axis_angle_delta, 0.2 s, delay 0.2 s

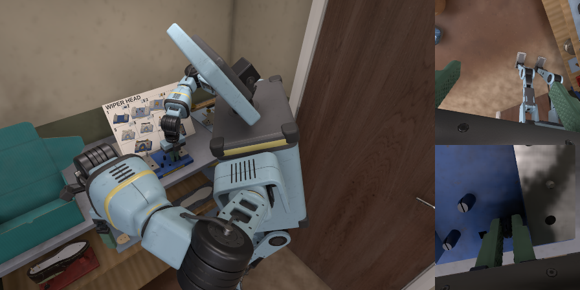R 359 -212 900, 0 0 -100, -76 -65 0, 13. L 384 340 1184, 0 0 -100, 0 -100 0, 110. Base. Camera 133 712 1770, 1 -77 -64, -100 -4 3

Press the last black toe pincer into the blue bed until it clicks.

right position: 0.0 0.0 0.3; rotation: -0.34 0.94 -0.08 0.1; gripper: 0.0
left position: 0.0 0.0 0.1; rotation: -0.28 -0.96 0.07 0.1
base: 0.0 0.0 0.0
